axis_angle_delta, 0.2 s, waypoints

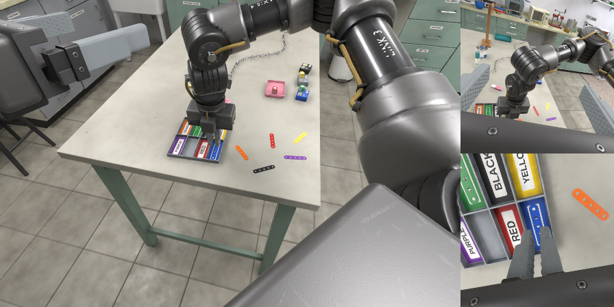R 517 -285 48, 5 -5 -100, -73 -68 0, 9. L 409 -86 415, 40 -91 -11, -91 -41 7, 110. Camera 114 -46 515, 54 -39 -74, -59 -81 0

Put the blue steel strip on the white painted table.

right position: 0.1 -0.4 -2.2; rotation: 0.73 0.68 0.10 5.1; gripper: 1.0
left position: 0.0 0.0 0.0
